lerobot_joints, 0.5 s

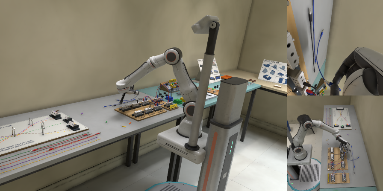R joints -22 25 111 -109 86 32, 619 -65 129, -15 -92 -37, 99 -17 1, 0, tips 25 55 155, 26 76 157, 10 65 89, -15 61 79, -32 59 72. Torso joints 414. Base. Camera -763 1511 785, 61 -73 -31, -74 -66 12
{"j1.pos": -21.6, "j2.pos": 24.5, "j3.pos": 110.7, "j4.pos": -108.8, "j5.pos": 86.5, "j6.pos": 31.9, "grip.pos": 0, "thumb_x.pos": 24.6, "thumb_y.pos": 55.2, "thumb_z.pos": 154.9, "index_x.pos": 26.2, "index_y.pos": 76.2, "index_z.pos": 157.1, "middle_x.pos": 9.5, "middle_y.pos": 64.6, "middle_z.pos": 89.1, "ring_x.pos": -14.8, "ring_y.pos": 61.2, "ring_z.pos": 79.2, "little_x.pos": -31.5, "little_y.pos": 59.3, "little_z.pos": 71.9, "t1.pos": 413.9, "forward.pos": 0.0, "left.pos": 0.0, "turn_left.pos": 0.0}

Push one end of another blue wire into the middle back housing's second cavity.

{"j1.pos": -22.2, "j2.pos": 28.1, "j3.pos": 112.3, "j4.pos": -109.0, "j5.pos": 87.4, "j6.pos": 36.3, "grip.pos": 0, "thumb_x.pos": 26.7, "thumb_y.pos": 67.1, "thumb_z.pos": 148.7, "index_x.pos": 28.8, "index_y.pos": 64.6, "index_z.pos": 150.0, "middle_x.pos": 9.5, "middle_y.pos": 64.5, "middle_z.pos": 89.2, "ring_x.pos": -14.7, "ring_y.pos": 60.6, "ring_z.pos": 79.6, "little_x.pos": -30.9, "little_y.pos": 59.1, "little_z.pos": 72.1, "t1.pos": 414.0, "forward.pos": 0.0, "left.pos": 0.1, "turn_left.pos": 0.0}
